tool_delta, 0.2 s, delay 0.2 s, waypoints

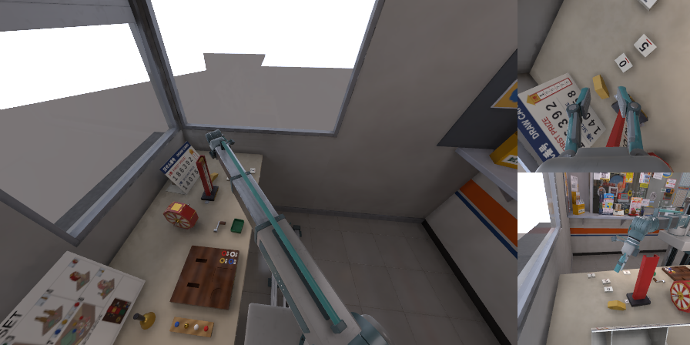R -231 654 814, -8 92 39, 65 35 -68, 45. Camera 1597, 0 68 73, 100 0 0

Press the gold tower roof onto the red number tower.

R490485526473461475500
